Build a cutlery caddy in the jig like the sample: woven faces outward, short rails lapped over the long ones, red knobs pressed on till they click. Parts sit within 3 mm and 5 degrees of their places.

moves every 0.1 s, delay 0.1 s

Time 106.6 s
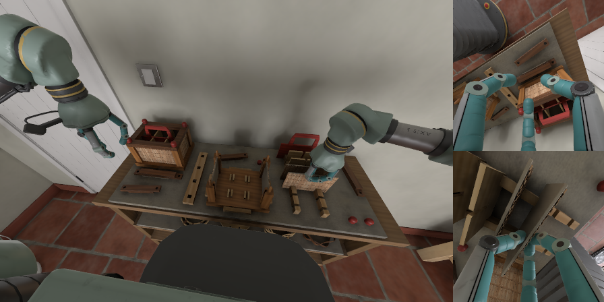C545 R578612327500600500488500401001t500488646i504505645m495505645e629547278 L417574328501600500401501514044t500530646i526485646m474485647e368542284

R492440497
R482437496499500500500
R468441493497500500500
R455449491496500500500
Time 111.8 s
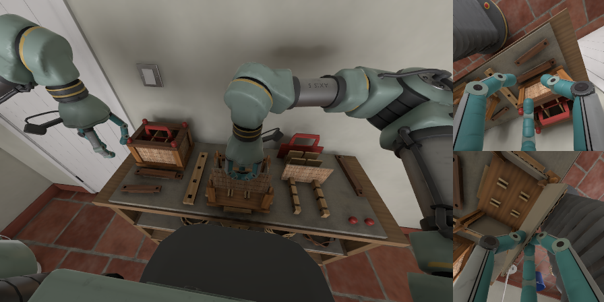C545 R511587312500600500488500401001t500488646i504505645m495505645e581532311 L417575328501600500401501514044t500530646i526485646m474485647e368542285

R501504498
R501511498
R501522498
R501531498
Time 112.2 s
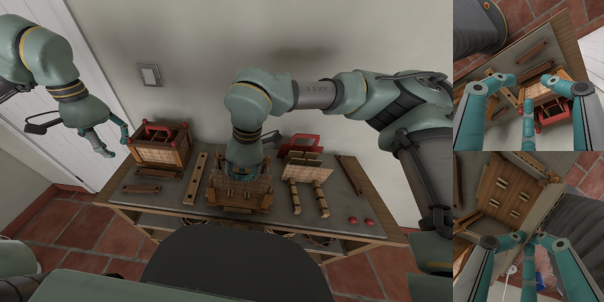C545 R511590312500600500488500401001t500488646i504505645m495505645e581533311 L417575328501600500401501514044t500530646i526485646m474485647e368542284

R501537498
R501538499
R501533499
R501527498
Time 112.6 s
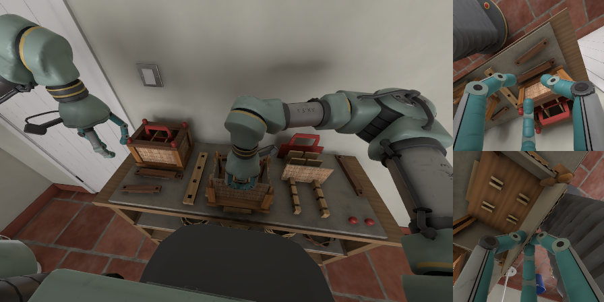C545 R511602312500600500488500401001t500488646i504505645m495505645e581541312 L417575328501600500401501514044t500530646i526485646m474485647e368542284

R501519498
R501512499
R500506499
hold
